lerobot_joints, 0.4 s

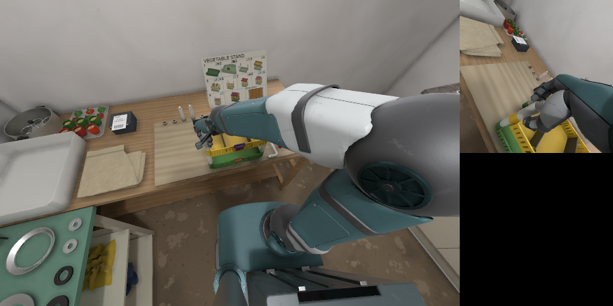R joints -33 -4 134 13 0, 404 241 245, 0 0 -100, 84 54 0, 37, tips 15 21 124, 24 73 126, 6 73 125. Torso joints 648. Base. Head -4 58. Camera 9 169 766, 53 -3 -84, -6 -100 0
{"j1.pos": -32.9, "j2.pos": -4.3, "j3.pos": 134.4, "j4.pos": 13.1, "j5.pos": 0.0, "grip.pos": 39, "thumb_x.pos": 15.1, "thumb_y.pos": 20.8, "thumb_z.pos": 124.2, "index_x.pos": 23.7, "index_y.pos": 72.9, "index_z.pos": 125.5, "middle_x.pos": 6.0, "middle_y.pos": 73.1, "middle_z.pos": 125.1, "t1.pos": 648.3, "forward.pos": 0.0, "left.pos": 0.0, "turn_left.pos": 0.0, "pan.pos": -3.6, "tilt.pos": 57.6}

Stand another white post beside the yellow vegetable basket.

{"j1.pos": -32.8, "j2.pos": -7.7, "j3.pos": 131.4, "j4.pos": 19.5, "j5.pos": -0.1, "grip.pos": 39, "thumb_x.pos": 15.2, "thumb_y.pos": 20.9, "thumb_z.pos": 124.2, "index_x.pos": 24.1, "index_y.pos": 73.3, "index_z.pos": 125.5, "middle_x.pos": 6.0, "middle_y.pos": 73.3, "middle_z.pos": 125.1, "t1.pos": 648.3, "forward.pos": -0.1, "left.pos": 0.0, "turn_left.pos": 0.0, "pan.pos": -3.6, "tilt.pos": 57.6}
